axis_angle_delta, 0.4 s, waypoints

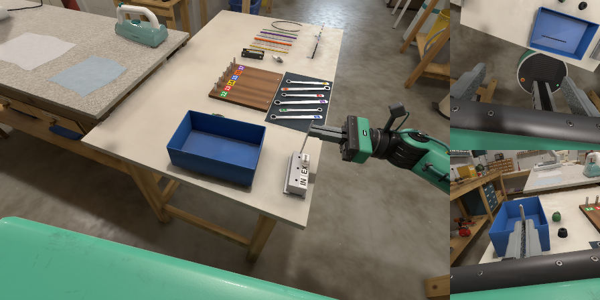R 541 -115 958, 8 100 -3, 100 -8 1, 3. L 510 289 1256, 0 0 -100, 0 -100 0, 110. Camera 128 16 1358, 60 14 -79, 22 -97 0

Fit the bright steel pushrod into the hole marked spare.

right position: 0.0 -0.2 -0.5; rotation: 0.99 0.11 0.08 1.4; gripper: 0.0
left position: 0.0 0.0 0.0; rotation: 0.11 -0.94 0.32 0.1
